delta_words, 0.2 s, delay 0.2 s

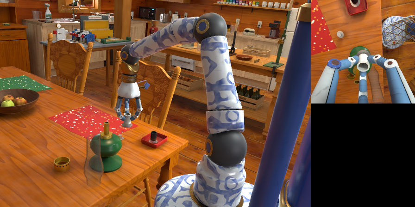R -77 454 988, 0 100 1, 21 1 -98, 23, tips 0 -19 146, 17 10 146, -17 10 146. Base. Camera 654, 3 37 93, 100 -8 0

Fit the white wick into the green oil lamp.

R left 69 up 51 near 37 ccw 8 close 14t500509496i488493494m512493494 B500500500
